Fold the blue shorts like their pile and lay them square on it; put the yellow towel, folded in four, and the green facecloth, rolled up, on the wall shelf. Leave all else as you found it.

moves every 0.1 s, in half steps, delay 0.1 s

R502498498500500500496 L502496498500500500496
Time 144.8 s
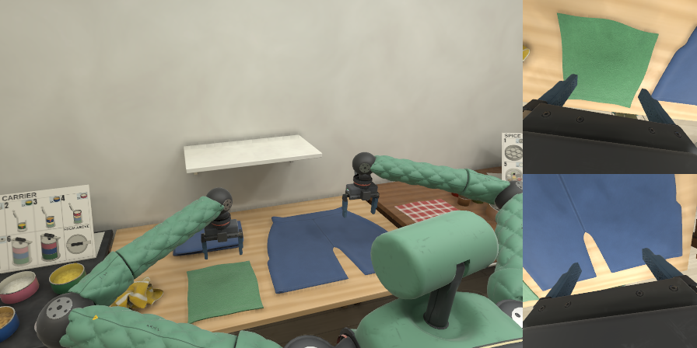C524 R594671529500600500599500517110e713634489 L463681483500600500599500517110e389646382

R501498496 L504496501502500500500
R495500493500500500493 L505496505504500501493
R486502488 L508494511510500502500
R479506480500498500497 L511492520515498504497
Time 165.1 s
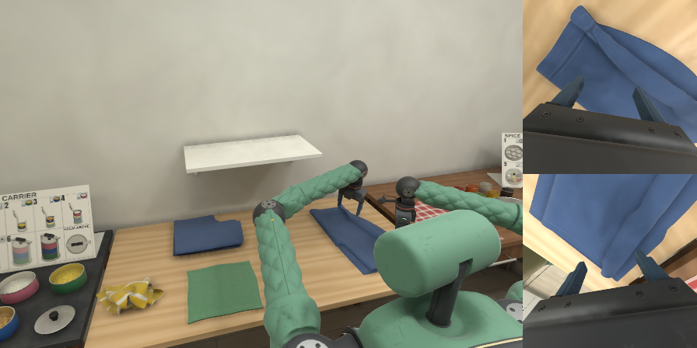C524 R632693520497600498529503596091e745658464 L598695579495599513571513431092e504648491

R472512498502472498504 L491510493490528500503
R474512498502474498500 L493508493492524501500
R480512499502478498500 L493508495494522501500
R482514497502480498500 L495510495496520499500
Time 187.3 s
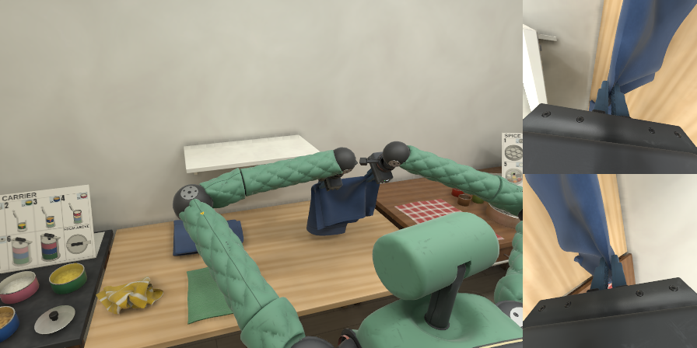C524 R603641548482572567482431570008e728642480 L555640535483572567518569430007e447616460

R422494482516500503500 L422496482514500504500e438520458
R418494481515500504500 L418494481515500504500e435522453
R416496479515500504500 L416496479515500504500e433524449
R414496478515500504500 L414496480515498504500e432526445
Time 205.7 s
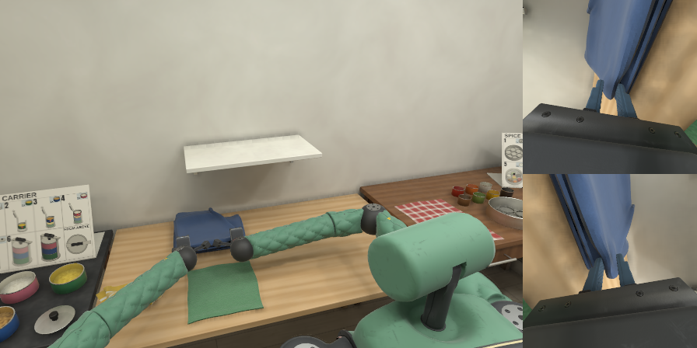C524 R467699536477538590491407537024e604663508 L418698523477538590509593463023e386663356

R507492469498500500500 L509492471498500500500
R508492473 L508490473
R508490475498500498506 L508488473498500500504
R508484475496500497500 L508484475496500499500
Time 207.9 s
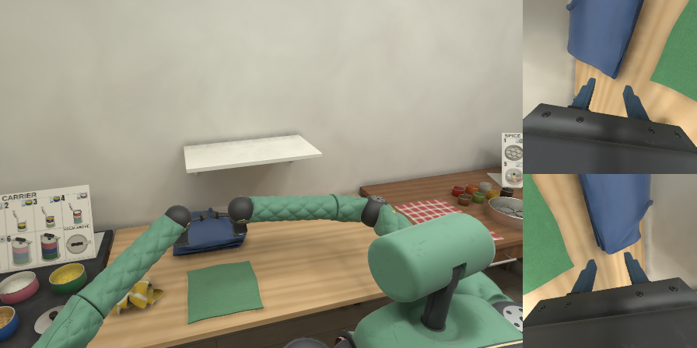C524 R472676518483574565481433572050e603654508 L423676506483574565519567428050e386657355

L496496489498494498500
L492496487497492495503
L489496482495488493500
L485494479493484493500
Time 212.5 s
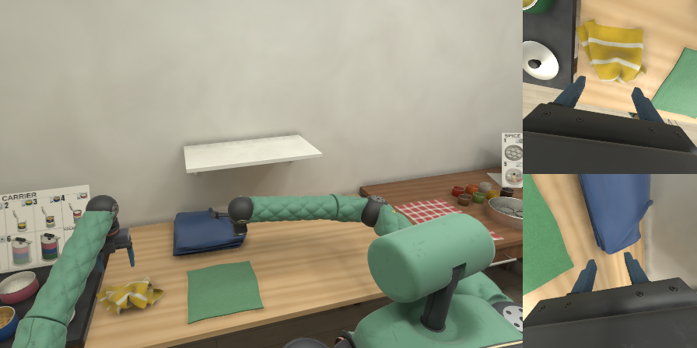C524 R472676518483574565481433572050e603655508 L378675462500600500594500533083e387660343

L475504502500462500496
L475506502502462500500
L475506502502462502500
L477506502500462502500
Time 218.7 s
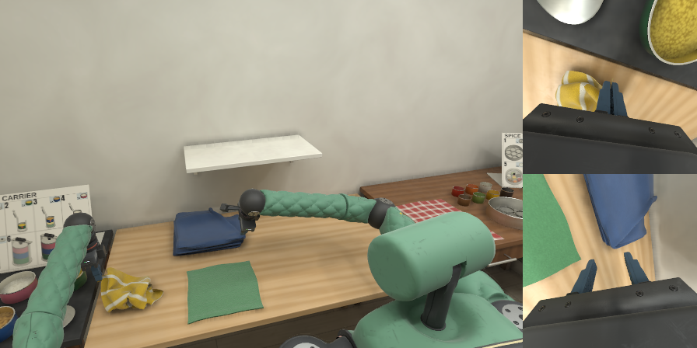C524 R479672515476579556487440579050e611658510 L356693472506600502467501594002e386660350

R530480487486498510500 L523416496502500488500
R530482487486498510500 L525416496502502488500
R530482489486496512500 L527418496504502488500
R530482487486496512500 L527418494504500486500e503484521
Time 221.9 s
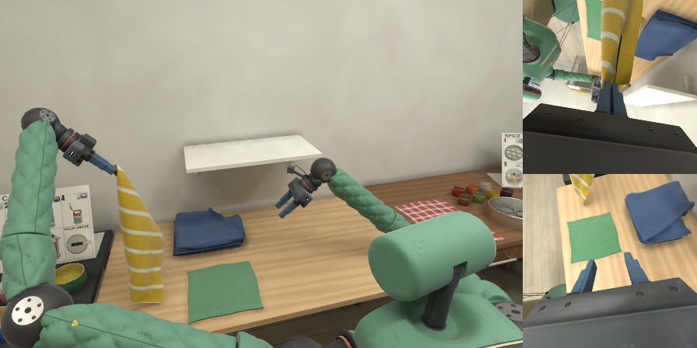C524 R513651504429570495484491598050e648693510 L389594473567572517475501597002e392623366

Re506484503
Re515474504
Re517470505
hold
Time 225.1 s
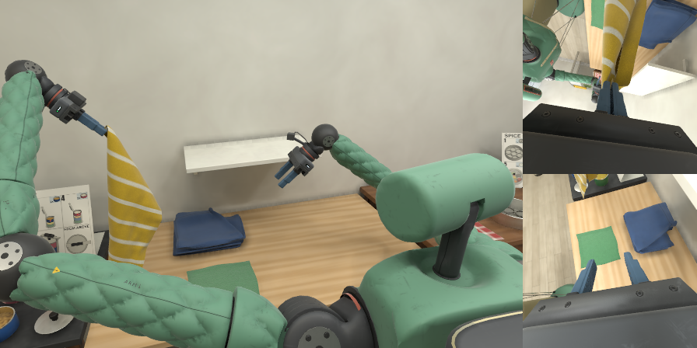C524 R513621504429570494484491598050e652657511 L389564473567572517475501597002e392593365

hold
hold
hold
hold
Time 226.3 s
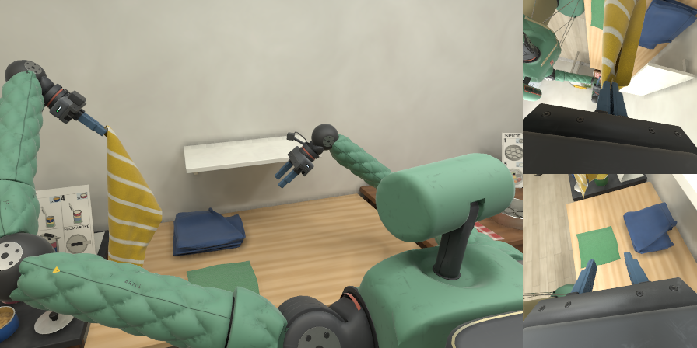C524 R513621504429570494484491598050e652657511 L389564473567572517475501597002e392593365

hold
hold
hold
hold
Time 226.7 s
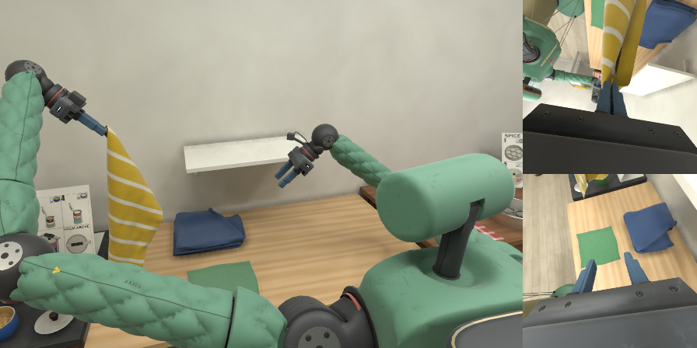C524 R513621504429570494484491598050e652657511 L389564473567572517475501597002e392593365

hold
hold
hold
hold
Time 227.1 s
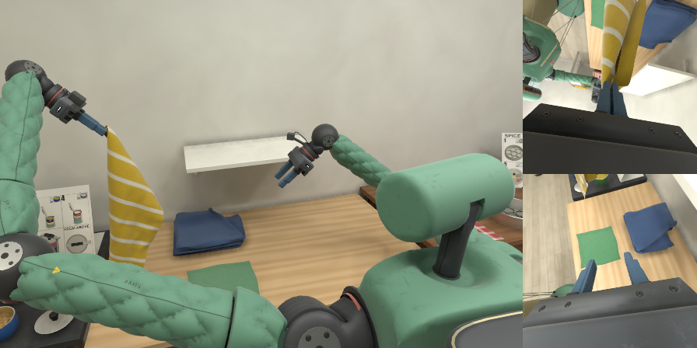C524 R513621504429570494484491598050e652657511 L389564473567572517475501597002e392593365

hold
Re510484502
Re528454504
Re540436504
Re536432504
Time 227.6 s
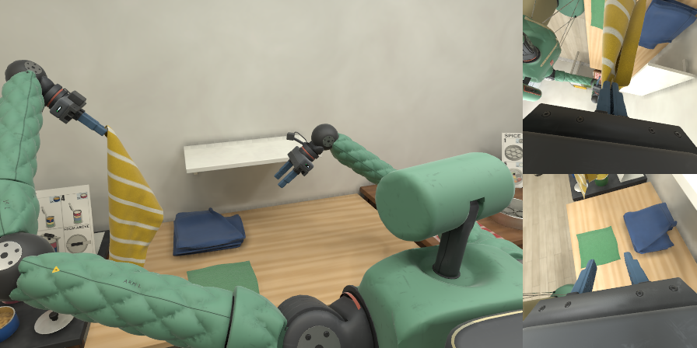C524 R513621504429570494484491598050e658649511 L389564473567572517475501597002e392593365

Re532430501
Re531430499
Re529430498
Re523434496
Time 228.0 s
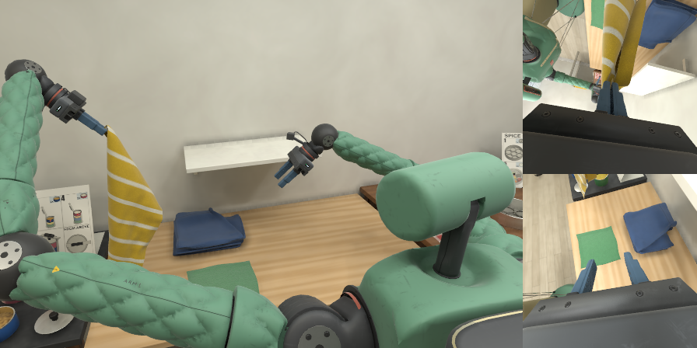C524 R512621504429570494484491598050e667633511 L389564473567572517475501597002e392593365

Re517436495
Re517432493
Re513442492
hold
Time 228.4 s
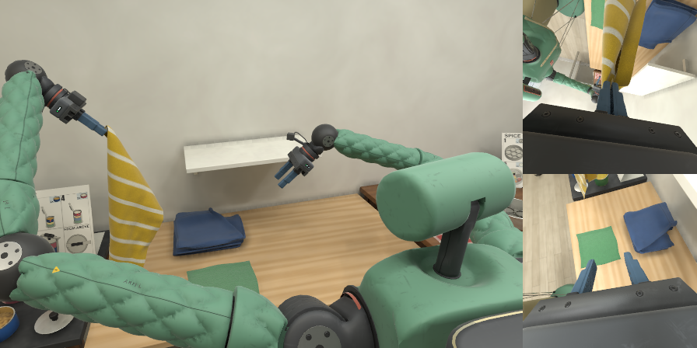C524 R513621504429570494484492598050e672619509 L389564473567572517475501597002e392593365

hold
hold
hold
hold
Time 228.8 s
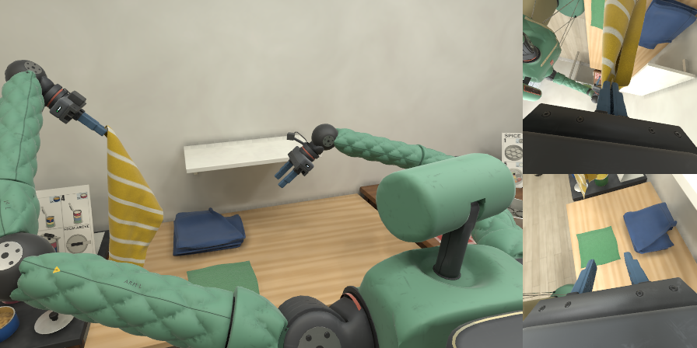C524 R513621504429570494484492598050e673618509 L389564473567572517475501597002e392593365

hold
R507498497 L509496497502502502500
R510498500500500502500 L516496501505504505500
R516500503 L528496504509508509500
R522502503497498504500 L538494506510512512500
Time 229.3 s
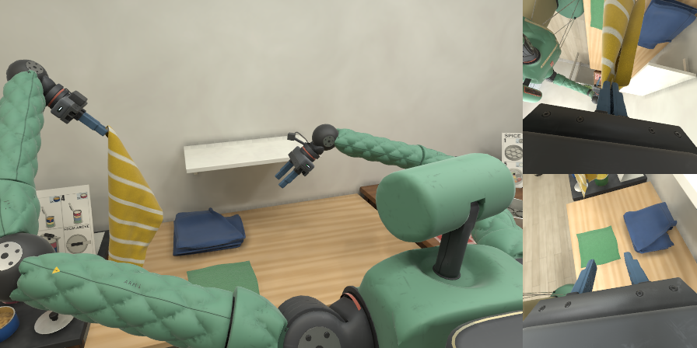C524 R513621504429570494484492598050e674618509 L390564473566573517476499597002e392593365

R528504504497498506500e517520497 L543494509514514514500
R529506507495498505500 L547496511516516515500
R530506505497500506500 L551498510518518517500
R530508505497500506500 L551498510518518517500
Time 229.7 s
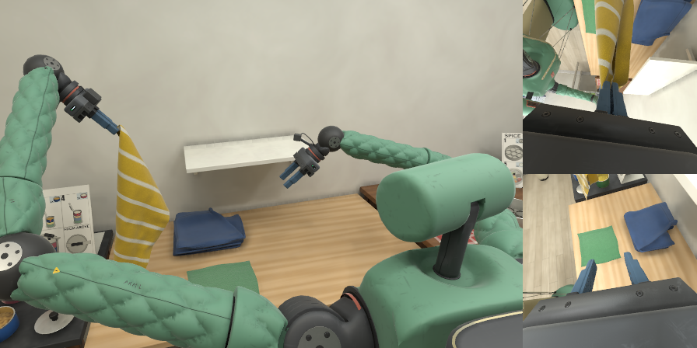C524 R519623506427567492483494598050e681623507 L399564476560578518487487598002e392593365

R530506505497498506500 L553498512518520517500
R529506507495498505500 L551496512518520517500e504486511
R529508507495498505500 L551496512518520517500e505486509
R529508507497498506500 L553496510518520515500e504488511
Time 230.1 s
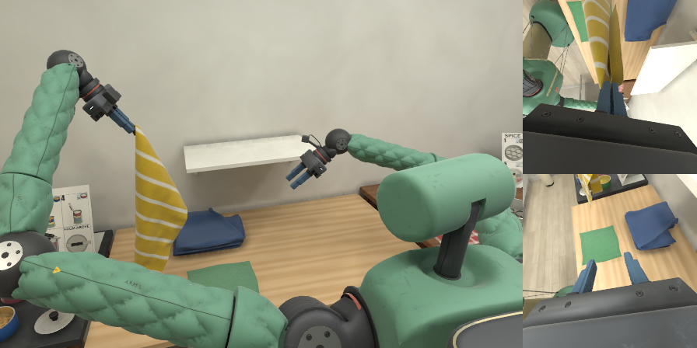C524 R523624508424565490483495598050e685627506 L408565479553582520502475597002e392592365

R530508505497500506500 L553498512518518515500
R528508504497500506500 L553498512518520517500
R529508507497500506500 L555498513518520517500
R529510507497500506500 L555498511516520515500
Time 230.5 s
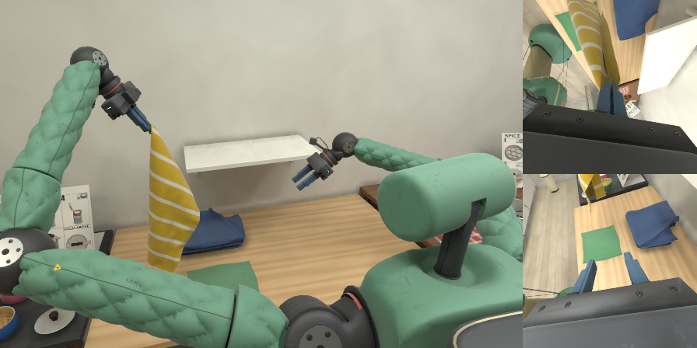C524 R529627509422561488482497598050e691632504 L418565482546586524519465592002e393590366

R529510507497498506500 L555498513518520515500
R529510507497498506500 L557498513518520515500e506486513
R529512507497500506500 L559500513518520515500
R528510504497500506500 L559498511518520515500
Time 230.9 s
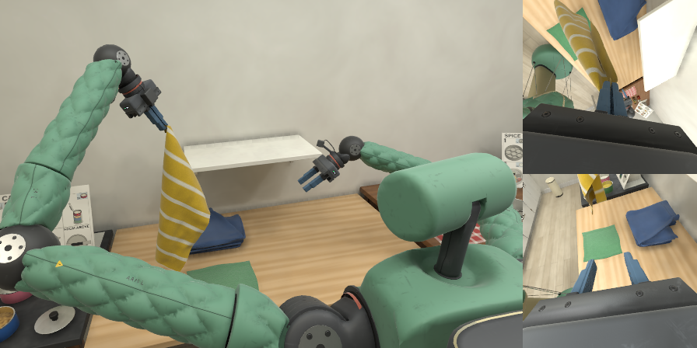C524 R535630511420558486481499598050e698639500 L430565486539588528538457582002e394588367

R530512505497500506500e522524487 L559498511518522515500
R528512504499500506500 L559498511518522515500
R527514506499500506500 L561500512518522515500
R527516506497500506500 L561500512518522513500
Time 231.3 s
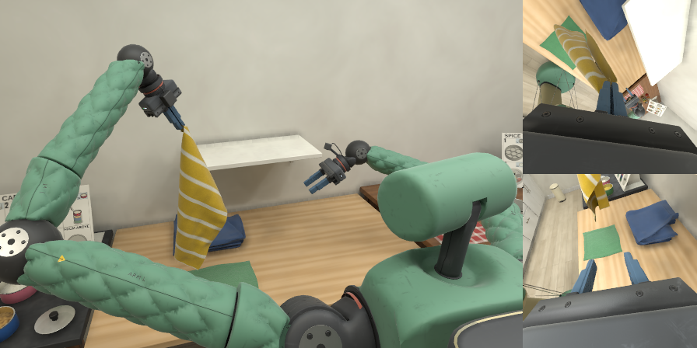C524 R541633513417554485482499598050e704643497 L442566489534588534555452569002e394587369

R525514506497502506500 L559500511516520513500e507486517
R526514504499502506503 L559500511516522513500e509482518
R526512504499502506500 L557498509518522515500
R524512504499500506500 L553500508516522515500
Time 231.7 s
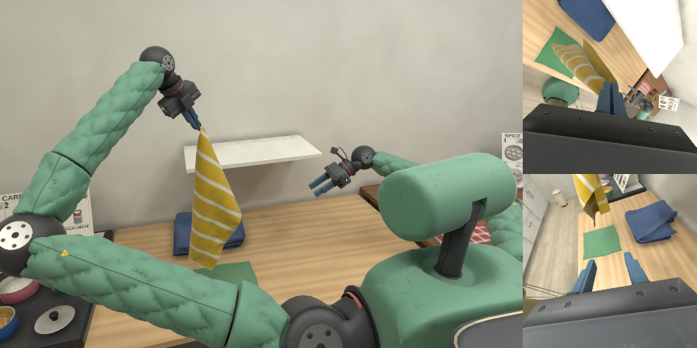C524 R546636514415551485483500598050e709648494 L454567492531587539569451553002e395585371

R521514505499500506500 L553502508516522515500
R519514505499502506500 L551502510514522514500
R520514503499502506500 L549502510514522514500
R520514503499502506500 L549502510514524516500e511482522
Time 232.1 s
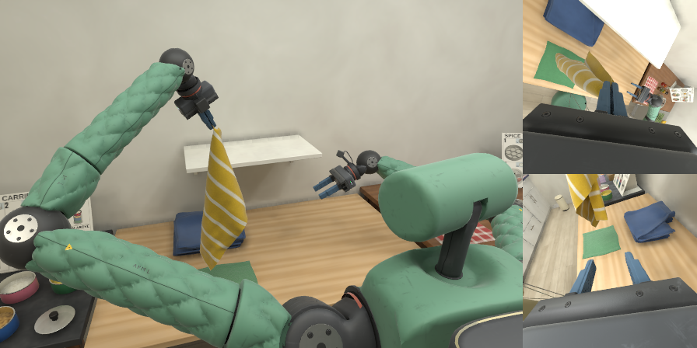C524 R550640516413547485484501599053e714652490 L464568495528585544582455536002e396583375

R520514503499500506500 L549502508514522516500
R520514501499500506503 L547502508514522516500
R518514503499502506500 L547504508514524516500
R516514503e514514488 L545502509512524516500
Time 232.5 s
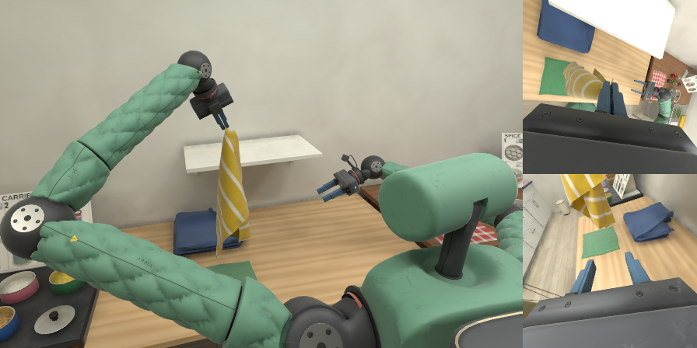C524 R553643517411544485484501599053e716656488 L472569497526584547590461520002e398581377

R518512503499502504500 L543502507512522516500
R518512503499502504500 L545504507512524516500
R516514503499502506500 L545504507511524518500
R516514503501502506500 L545504509511524518500e514482527
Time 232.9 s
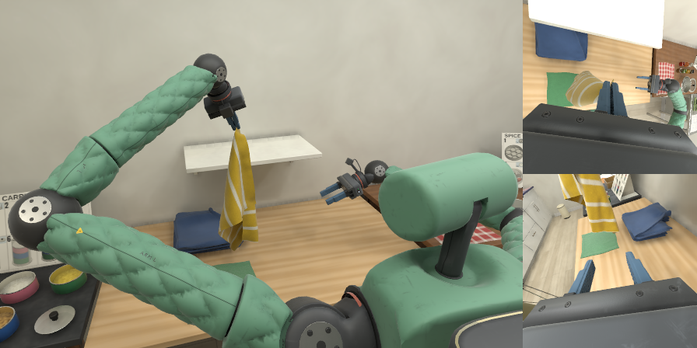C524 R556646518410541486485501599056e720658485 L481570499524583550596472502002e399579381

R516514503501502504503 L543504507512522516500
R514514502499502504500 L542504505510522516500
R512514502499502506500 L541502507509524518500
R512516502 L539504508509524518500
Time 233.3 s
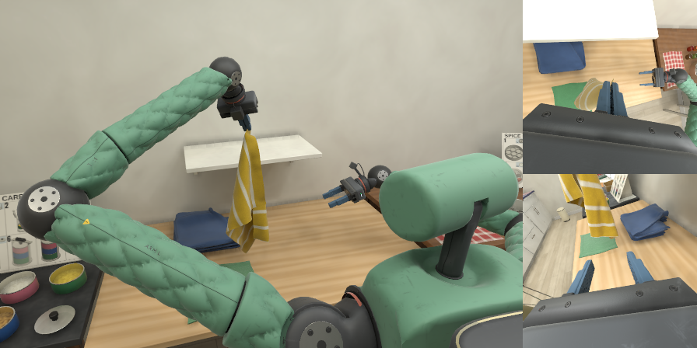C524 R559649519408538488487500599059e723662482 L490572501522582552597484484002e401576384

R512514500501502504500 L536504506508520515500
R510510500 L532504503506518513500
R508506499500502502500 L524500502505514509500e511488520
R504502499500502502500 L514498500503508507500
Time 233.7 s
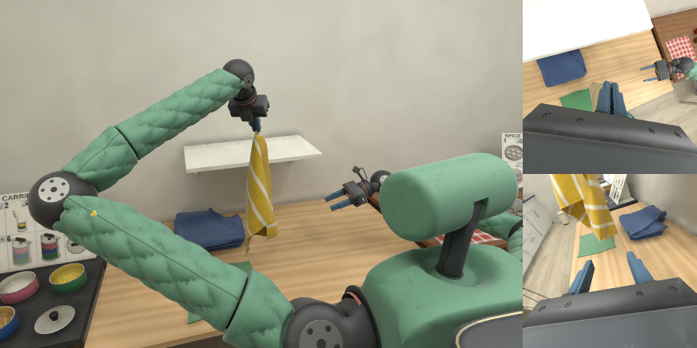C524 R561653519407535489488500599059e725665479 L497573503521582553595497469002e404573389

R502500498
hold
L502498498
hold
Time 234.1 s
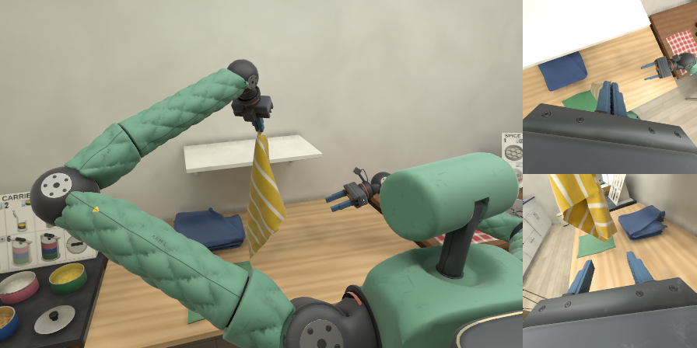C524 R561654520407534490489500599059e725665478 L499573503520582554594500465002e404572389

hold
hold
hold
R500498498 L501498496
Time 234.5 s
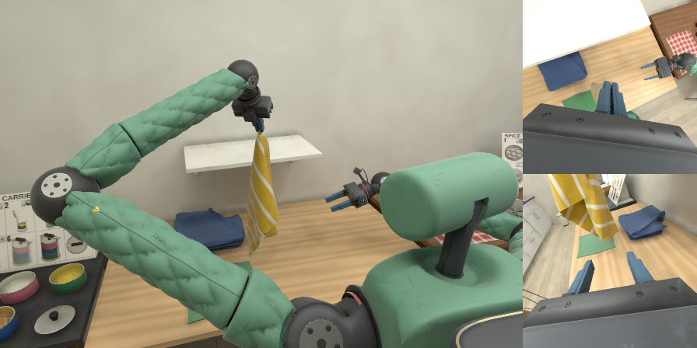C524 R561654520407534490489500599059e725665478 L499573503520582554594500465002e404572390

hold
hold
R500496498
hold
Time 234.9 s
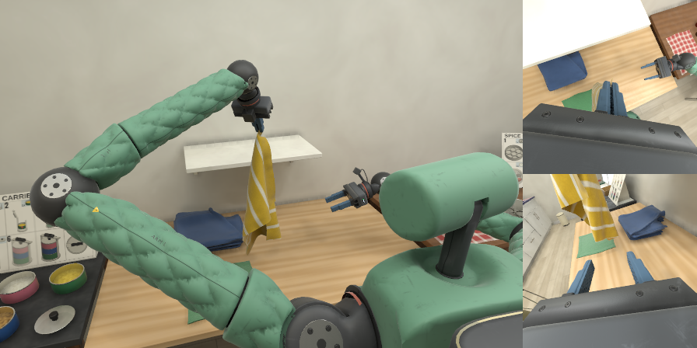C524 R561654520407534490489500599059e725665478 L498574503520582554594500465002e404572389

hold
hold
hold
hold
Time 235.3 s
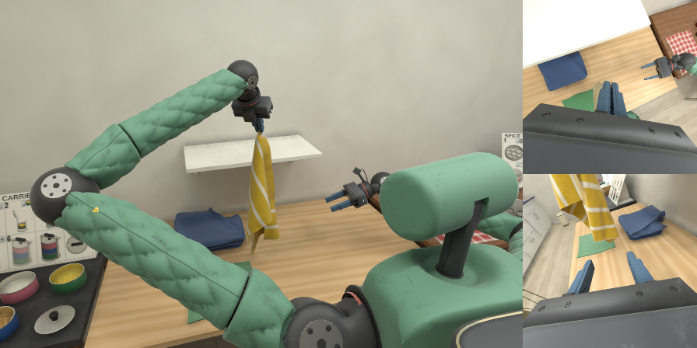C524 R561654520407534490489500599059e725665478 L499574503520582554594500465002e404572389

hold
hold
hold
hold
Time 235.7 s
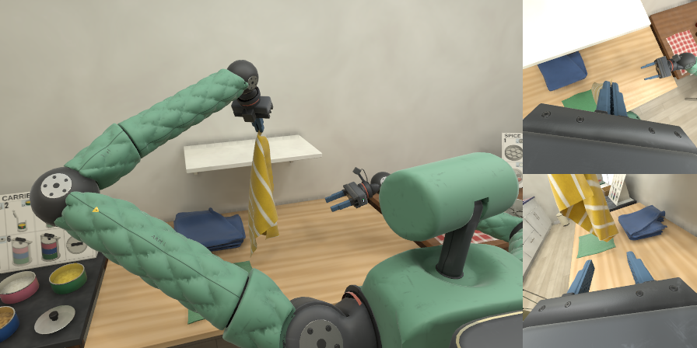C524 R561654520407534490489500599059e725665478 L498574503520582554594500465002e404572389

hold
hold
hold
hold
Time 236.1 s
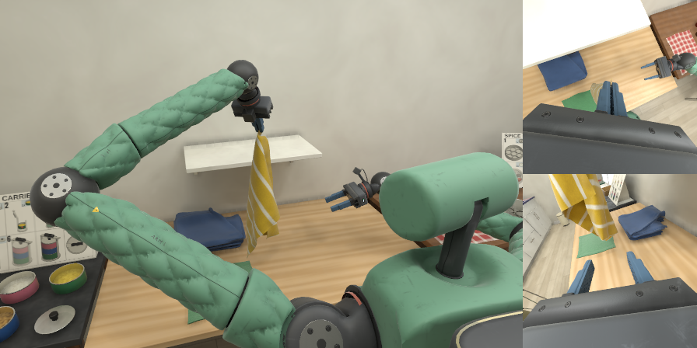C524 R561654520407534490489500599059e725665478 L498574503520582554594500465002e404572389

hold
hold
hold
hold
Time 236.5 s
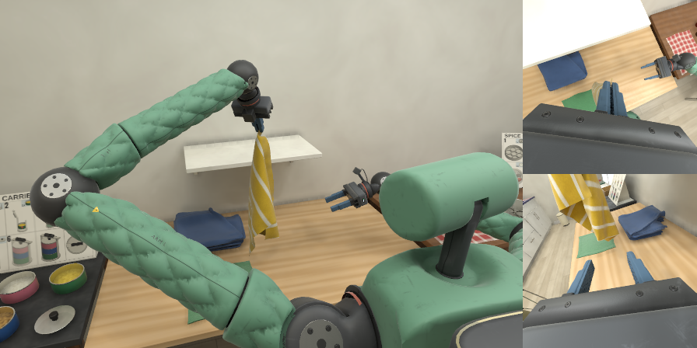C524 R561654520407534490489500599059e725665478 L499574503520582554594500465002e404572389

hold
hold
hold
hold
